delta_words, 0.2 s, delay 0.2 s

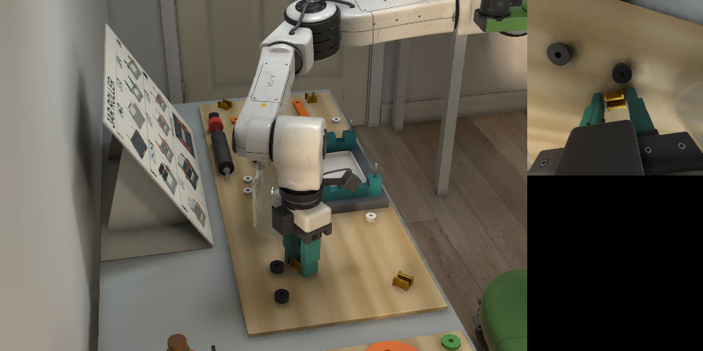R 41 773 956, 0 100 0, -56 0 83, 35. Base. Camera 796, -1 54 84, 100 3 0

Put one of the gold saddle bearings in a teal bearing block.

R up 1 close 19 B500500500
